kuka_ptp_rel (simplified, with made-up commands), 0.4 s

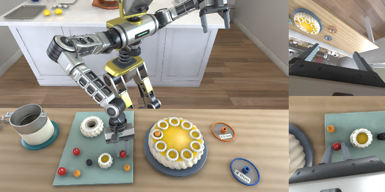R joints -41 120 11 94 -89 43 58, 476 -490 35, 32 -20 -93, -53 -85 0, 28. L joints 125 38 -81 96 -82 85 -142, 480 105 385, 56 -26 -79, 42 91 0, 110. Torso joints 371. Camera 768 -677 692, -49 52 -70, 72 69 1

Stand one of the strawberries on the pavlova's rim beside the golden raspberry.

R: PTP_REL {A1 5.00, A2 -0.13, A3 0.21, A4 0.40, A5 3.23, A6 4.28, A7 -3.44}
R: GRIP(26.7)
